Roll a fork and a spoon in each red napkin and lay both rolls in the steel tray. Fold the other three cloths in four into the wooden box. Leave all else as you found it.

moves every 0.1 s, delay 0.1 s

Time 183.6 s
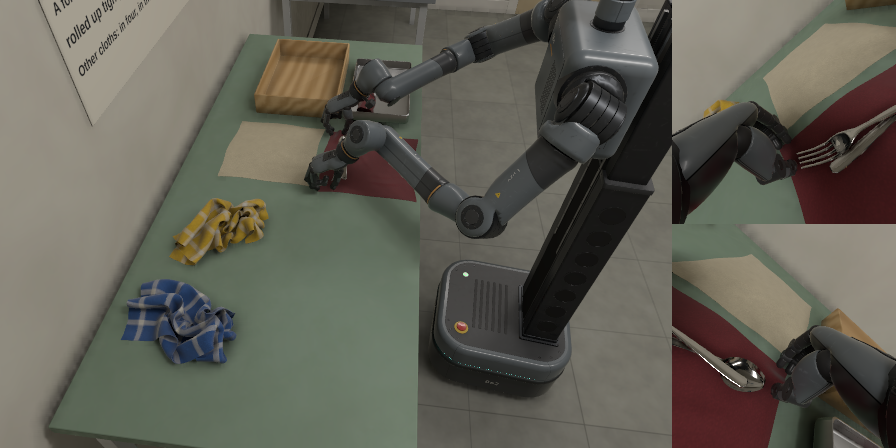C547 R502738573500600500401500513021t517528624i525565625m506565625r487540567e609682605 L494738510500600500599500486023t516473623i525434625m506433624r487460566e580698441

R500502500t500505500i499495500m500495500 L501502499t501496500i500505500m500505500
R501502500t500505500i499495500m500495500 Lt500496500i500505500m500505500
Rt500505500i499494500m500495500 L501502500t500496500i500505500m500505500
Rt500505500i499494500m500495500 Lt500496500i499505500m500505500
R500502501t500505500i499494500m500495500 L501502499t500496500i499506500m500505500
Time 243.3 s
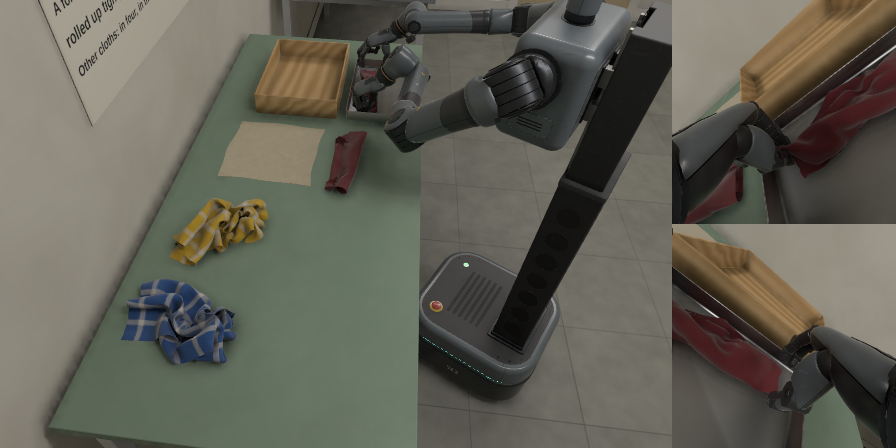C547 R533730660486599502402486512050t517514623i527580625m506581625r487540567e645673625 L524737600500600500599500487000t516463625i524449625m506453625r486457557e544687505

hold
hold
hold
hold
hold
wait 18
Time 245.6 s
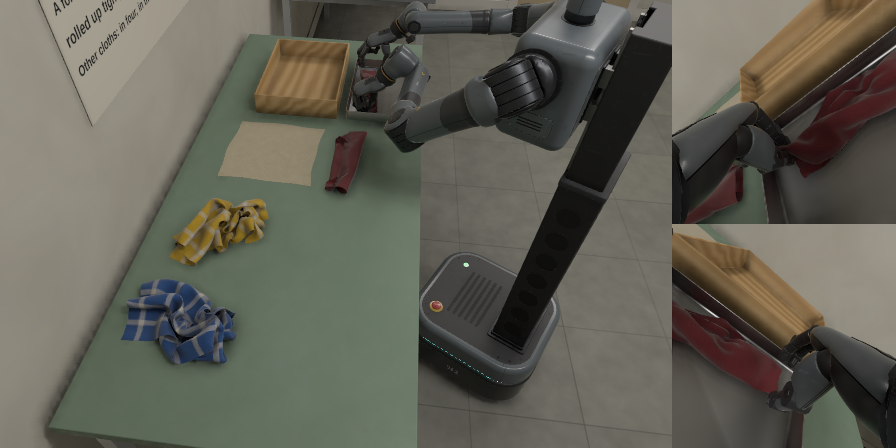C547 R533730660486599502402486512050t517514623i527580625m506581625r487540567e645673625 L524737600500600500599500487000t516463625i524449625m506453625r486457557e544687505

hold
hold
hold
hold
hold
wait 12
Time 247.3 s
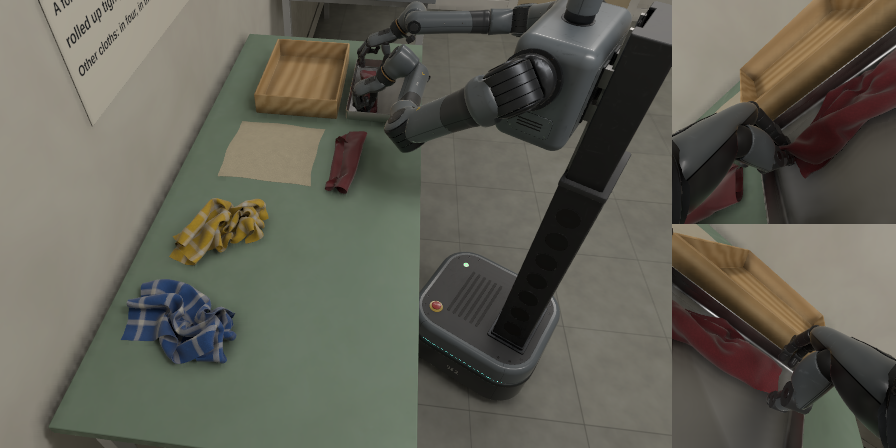C547 R533730660486599502402486512050t517514623i527580625m506581625r487540567e645673625 L524737600500600500599500487000t516463625i524449625m506453625r486457557e544687505

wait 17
R500501500500500499500
R500503499500500498500
R499505498500500497500
R500506498499500496500
R500506498499500495500
R500506498500500496500
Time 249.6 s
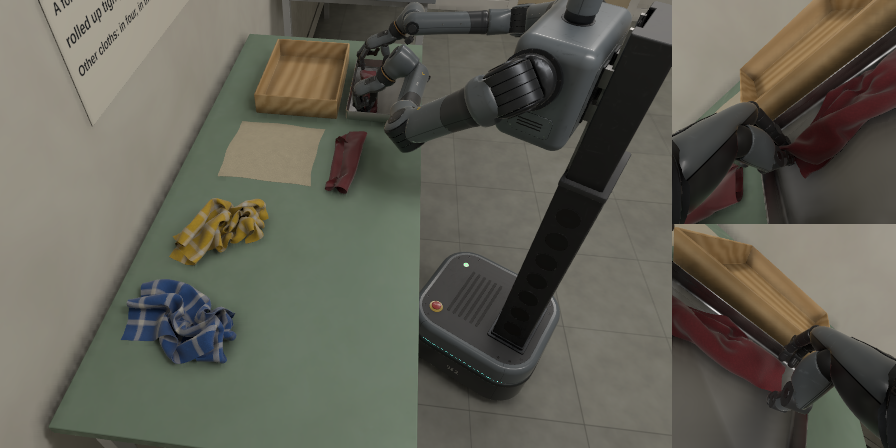C547 R533732659491600501401491512050t517514623i527580625m506581625r487540567e644673625 L524737600500600500599500487000t516463625i524449625m506453625r486457557e544687505

R500505498500500497500
R500504499500500497500
hold
hold
R500500500
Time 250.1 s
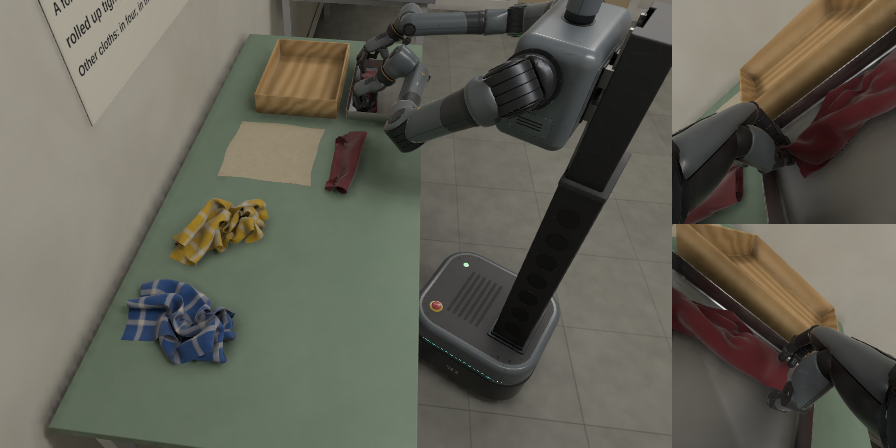C547 R534734658496600501401496512050t517514623i527580625m506581625r487540567e641673625 L524737600500600500599500487000t516463625i524449625m506453625r486457557e544687505

hold
hold
R499504500499500498500
R499507500499500496500
hold
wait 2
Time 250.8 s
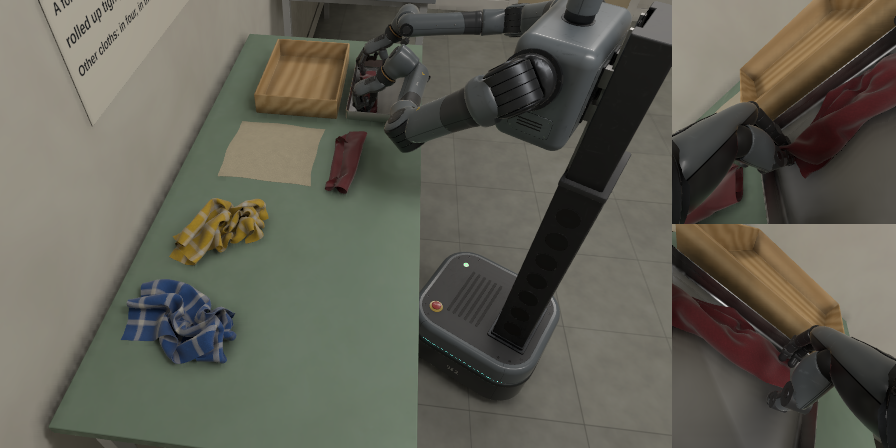C547 R534736658500600500401500512050t517514623i527580625m506581625r487540567e639673624 L524737600500600500599500487000t516463625i524449625m506453625r486457557e544687505

hold
R500504500
R500507500
hold
hold
hold
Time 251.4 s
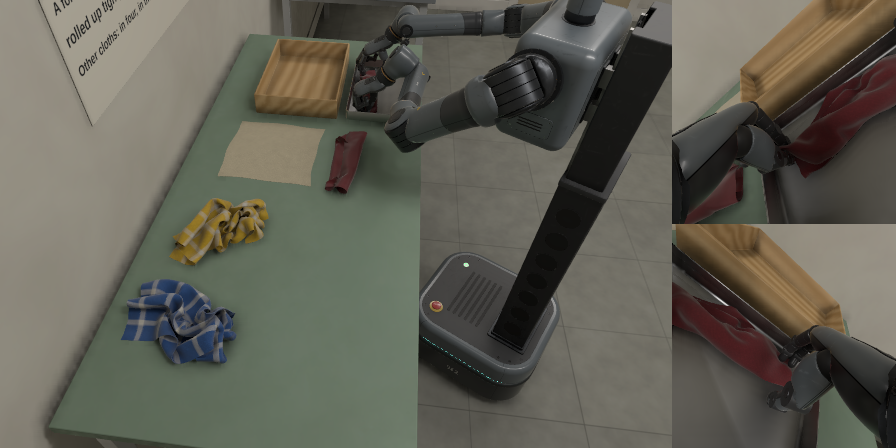C547 R534736658499600500401499512050t517514623i527580625m506580624r487540567e639673624 L524737600500600500599500487000t516463625i524449625m506453625r486457557e544687505

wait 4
Ri500501500
R499503500
R498502500
hold
hold
hold
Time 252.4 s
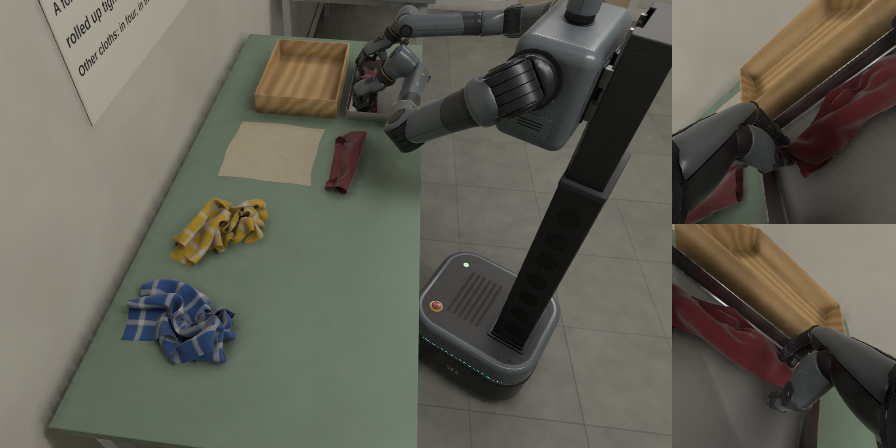C547 R533736658499600500401499512050t517514623i527580625m506580624r487540567e639673624 L524737600500600500599500487000t516463625i524449625m506453625r486457557e544687505

hold
Rt500504500i500496500m500496500
Rt500505500i500495500m500495500
Rt500505500m500495500
Rt500504500i500495500m500495500
Rt500504500i500495500m500495500
Rt500504500i500495500m500495500
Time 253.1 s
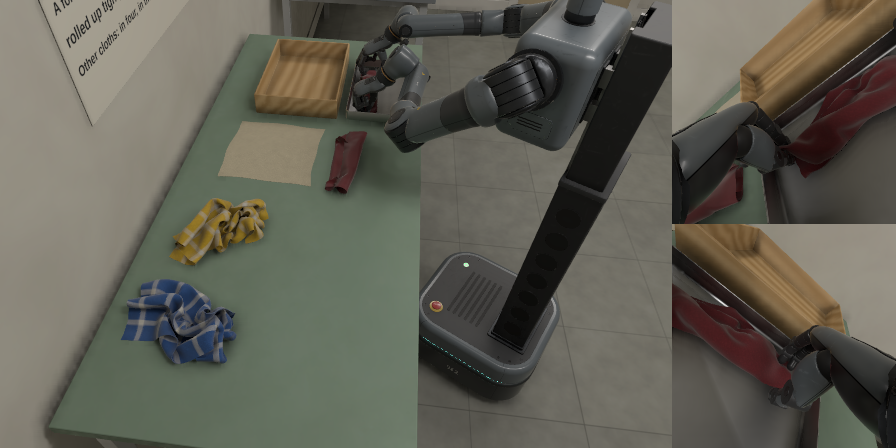C547 R533736658499600500401499512036t517520624i526573625m506573624r487540567e638673624 L524737600500600500599500487000t516463625i524449625m506453625r486457557e544687505

Rt500504500i500495500m500495500
Rt500504500i500495500m500495500
Rt500504500i500495500m500495500
Rt500504500i500495500m500495500
Rt500504500i500495500m500495500
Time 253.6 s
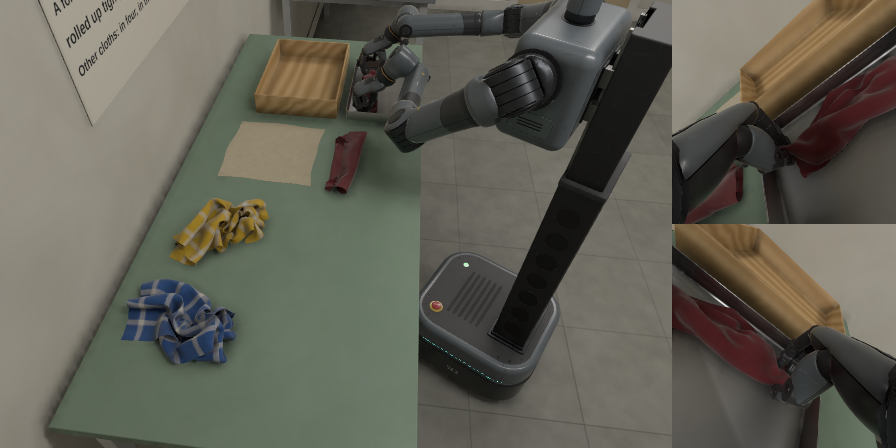C547 R533736658499600500401499512023t517526624i525566625m506565625r487540567e638673624 L524737600500600500599500487000t516463625i524449625m506453625r486457557e544687505

Rt500504500i500495500m500495500
Rt500504500i500495500m500495500
Rt500505500i500495500m500495500
Rt500505500i500495500m500495500
Rt500505500i500495500m500495500
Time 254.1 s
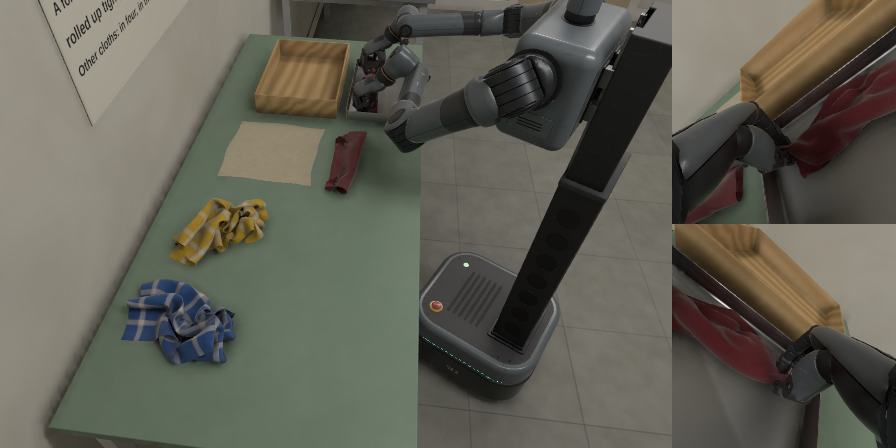C547 R533736658499600500401499512009t517532624i525558625m506557625r487540567e638673624 L524737600500600500599500487000t516463625i524449625m506453625r486457557e544687505

Rt500505500i500495500m500495500
Rt500505500i499494500m500495500
Rt500506500i499494500m500494500
Rt500507499i499493498m500494499
R501503501t500506499i500495499m500497499
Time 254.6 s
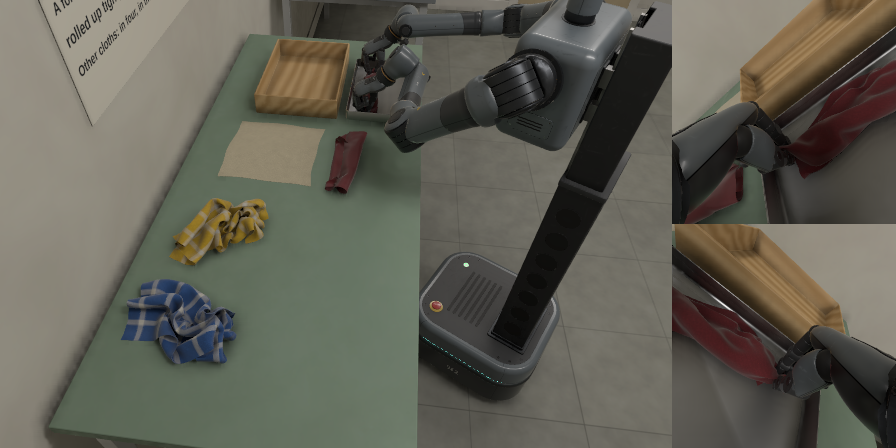C547 R533736658499600500401499512001t517535625i524553626m506552626r487540567e638673624 L524737600500600500599500487000t516463625i524449625m506453625r486457557e544687505

Rt501512497i499493498m500494497r500500499
Rt501517495i499491497m500492496r500500497
Rt502519493i499489496m500491495
Rr500500497
Rr500500497
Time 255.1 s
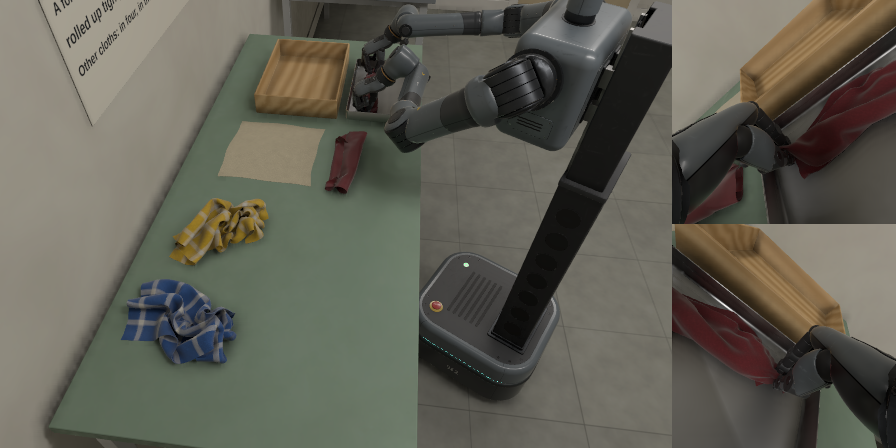C547 R533736658500600500401500512000t517536625i524552625m506551625r487540563e638673624 L524737600500600500599500487000t516463625i524449625m506453625r486457557e544687505

Rr500500497
Rt502519494r500500497
Rr500500497
hold
Rr500501498
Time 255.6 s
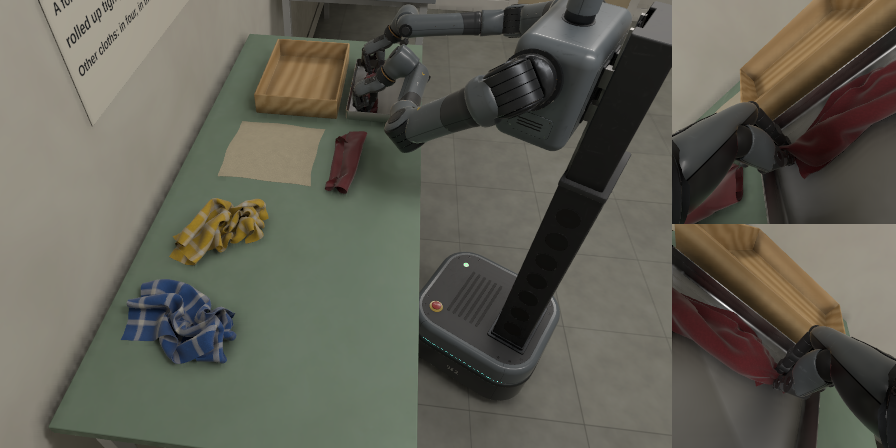C547 R533736658500600500401500512000t517536625i524552625m506551625r487540558e638673624 L524737600500600500599500487000t516463625i524449625m506453625r486457557e544687505

hold
Rr500501499
Rr500501499 L500502500
R501501501r500501499 L500501500
R501500501r500501499 L501499500
R502498501 L501496500
R502495501r500501500 L501495499
R502494500 L502494499t502486495i499508497m500504497
